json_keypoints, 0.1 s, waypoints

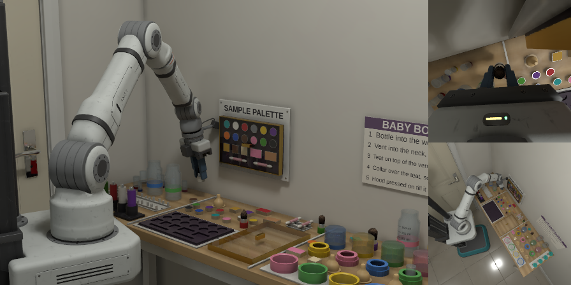R 574 369 83, 20 2 -98, 11 -99 0, 24. Base. Camera -371 -1378 613, 48 85 -21, 87 -50 0
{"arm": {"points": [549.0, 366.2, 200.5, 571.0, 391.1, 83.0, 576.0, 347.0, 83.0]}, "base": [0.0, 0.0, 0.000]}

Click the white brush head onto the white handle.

{"arm": {"points": [448.0, 361.7, 255.8, 470.6, 382.5, 138.4, 475.2, 346.9, 138.4]}, "base": [-0.8, 0.0, 0.001]}
